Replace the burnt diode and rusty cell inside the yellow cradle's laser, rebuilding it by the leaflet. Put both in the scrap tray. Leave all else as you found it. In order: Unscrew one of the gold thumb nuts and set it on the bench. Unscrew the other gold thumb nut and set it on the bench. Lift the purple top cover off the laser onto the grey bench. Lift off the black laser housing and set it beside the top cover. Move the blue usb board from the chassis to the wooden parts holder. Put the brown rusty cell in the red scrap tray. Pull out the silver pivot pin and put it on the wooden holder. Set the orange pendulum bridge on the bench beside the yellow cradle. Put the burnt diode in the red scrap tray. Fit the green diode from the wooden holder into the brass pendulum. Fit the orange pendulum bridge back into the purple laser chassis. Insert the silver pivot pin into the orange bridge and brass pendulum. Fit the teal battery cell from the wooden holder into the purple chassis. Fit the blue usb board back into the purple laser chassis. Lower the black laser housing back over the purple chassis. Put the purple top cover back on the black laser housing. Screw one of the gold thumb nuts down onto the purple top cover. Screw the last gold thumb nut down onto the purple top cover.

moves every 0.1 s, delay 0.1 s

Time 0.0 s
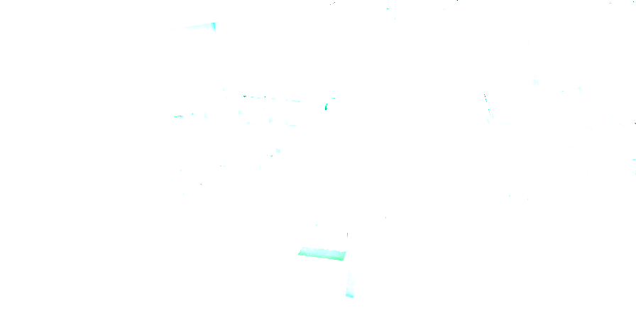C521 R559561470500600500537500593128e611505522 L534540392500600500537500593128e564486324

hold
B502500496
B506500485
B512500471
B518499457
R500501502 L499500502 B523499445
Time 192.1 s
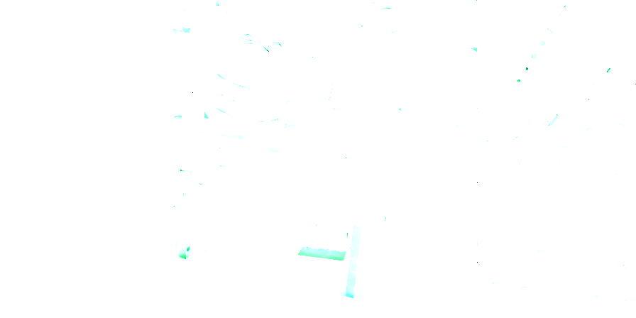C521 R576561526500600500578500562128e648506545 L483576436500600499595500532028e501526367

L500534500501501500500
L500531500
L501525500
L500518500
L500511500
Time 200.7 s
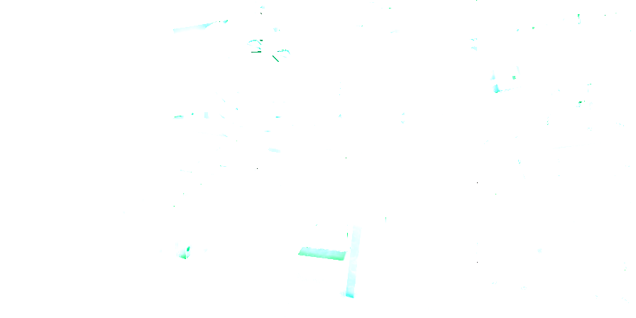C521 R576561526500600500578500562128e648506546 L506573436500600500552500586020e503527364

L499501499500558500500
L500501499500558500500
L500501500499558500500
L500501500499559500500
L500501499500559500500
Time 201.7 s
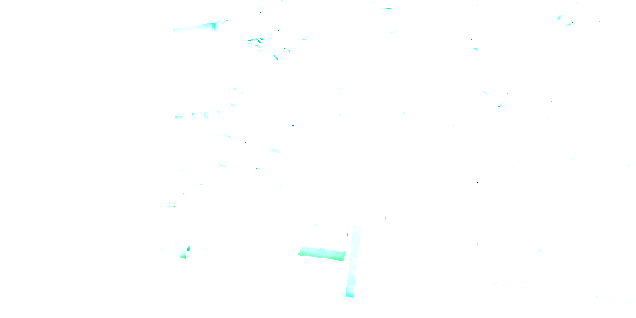C521 R576561526500600500578500562128e648506545 L506573436500600500535500406020e503527364

L499501500500558500500
L499501500500558500500
L499501500500558500500
L499501500500559500500e501498499
L499501500500555500510
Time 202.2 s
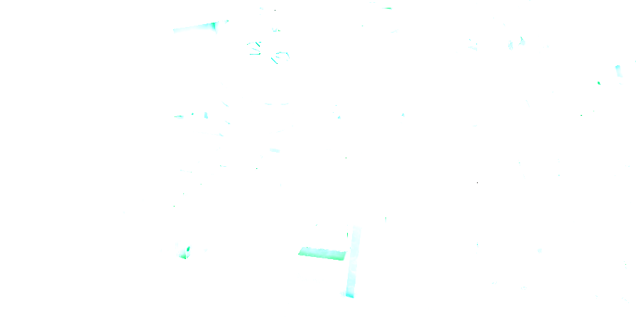C521 R576561526500600500578500562128e648506545 L506573436500600500431500428020e502528364

L499501500500534501508
hold
L500501500500501500500
L500500500500496500500
L500500500500475500500
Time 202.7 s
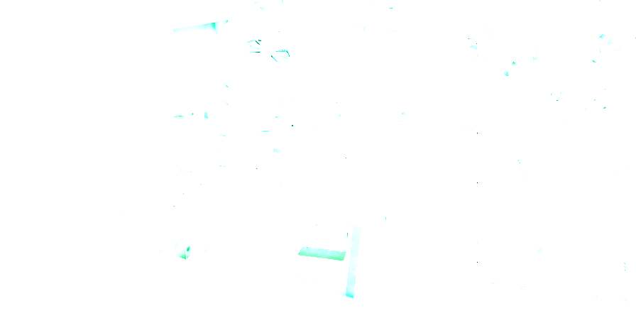C521 R576561526500600500578500562128e648506546 L506574436500600500408500461028e503528364

L500500500500453500500
L500500500500443500500
L500500500500442500500
L500500500500442500500
L500500500500441500500
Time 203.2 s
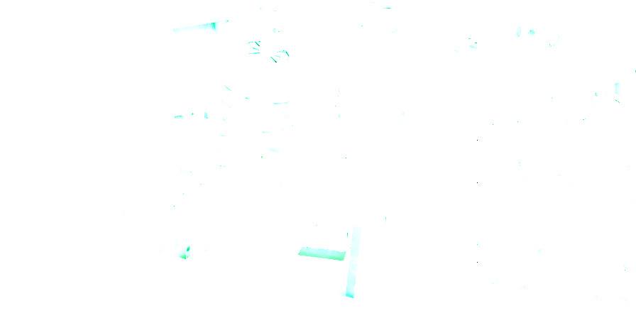C521 R576561526500600500578500562128e648505546 L506574436500600500476500403028e502528364

L500500500500441500500e502497498
L500500500500442500500
L500499500500442500500
L500500500500442500500
L500500500500442500500
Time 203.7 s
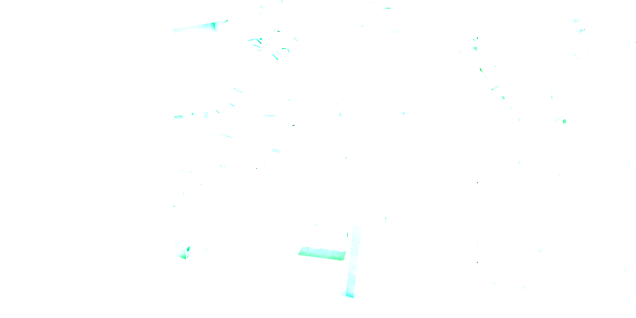C521 R576561526500600500578500562128e648506546 L506574436500600500577500436028e503527364

L500500500500442500500
L500500500500442500500
L500500500500441500500
L500500500500441500500
L500500500500442500500e501498499
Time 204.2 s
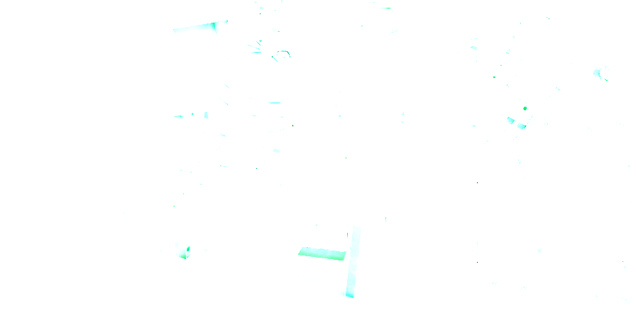C521 R576561526500600500578500562128e648506546 L506574436500600500591500541028e503528364

L500500500500442500500
L501500500500442500500
L501500500500442500500
L500500500500442500500
L500500500501441500500
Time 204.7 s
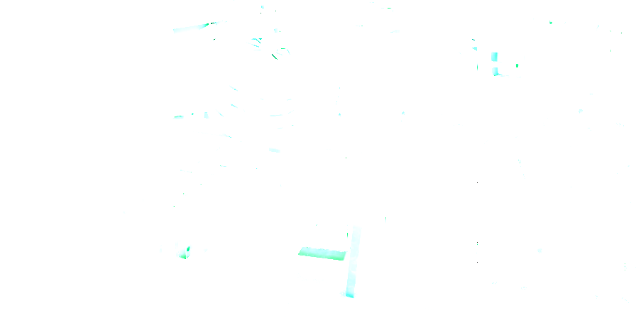C521 R576561526500600500578500562128e648506545 L506574436499600500503500600028e503527364

L500500500501441500500e502498498
L500500500500442500500
L500500500500446500484
L500500500500466500500
L500500500500488500500
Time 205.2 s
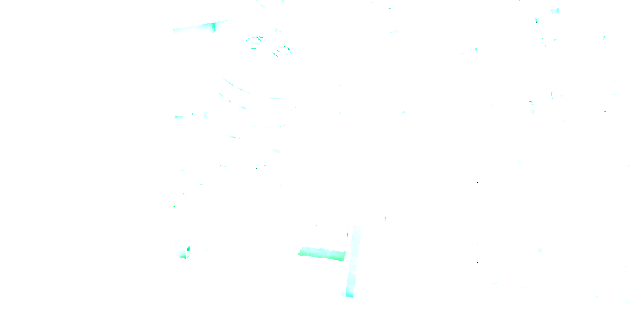C521 R576561526500600500578500562128e648506545 L506574436500600500415500553028e503527364

hold
hold
hold
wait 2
L500500500500525500500
L500500500500550500500
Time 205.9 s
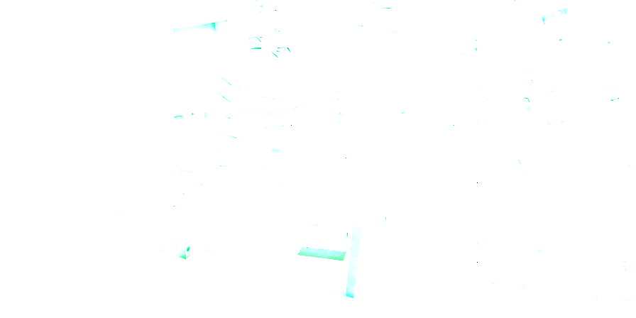C521 R576561526500600500578500562128e648506545 L506574436499600500416500554020e503527364

L500500500500557499500
L500500500500558499500
L500500500500558500500e501499499
L500500500500558500500
L500500500500559500500
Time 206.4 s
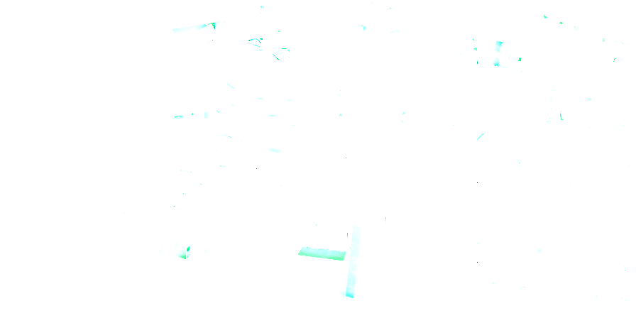C521 R576561526500600500578500562128e648506546 L506574436500600500509500600020e503527363

L500500500500559500500
L500500499500558500500
L500500499500558500500
L500500499500559500500e501498500
L500500499499559501500
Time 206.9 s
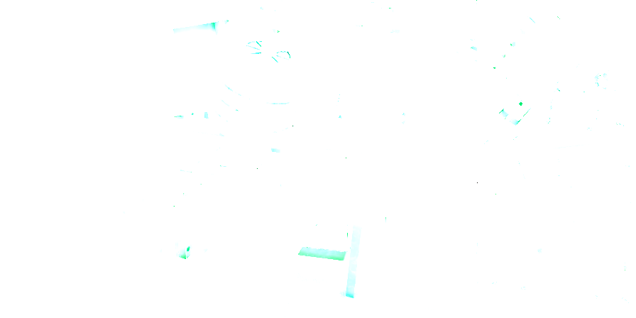C521 R576561526500600500578500562128e648506546 L506574436500600500594500535020e503528363

L500500499500558501500
L499500499500558500500
L499500499499558500500
L500500500500559501500
L499500499500559501500
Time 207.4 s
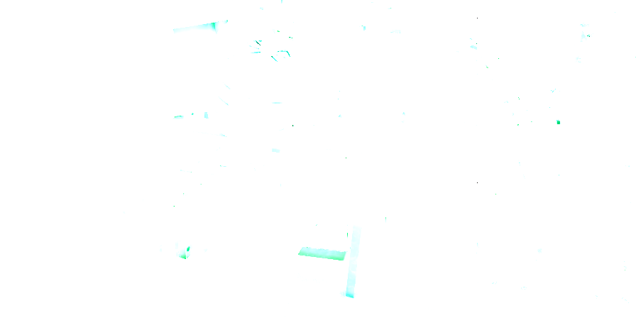C521 R576561526500600500578500562128e648506546 L506574436500600500572500431020e503528364

L499500499500558500500e502497499
L499500500500558500500
L499500500500558501500
L499500500500558501500
L499500500500559500500
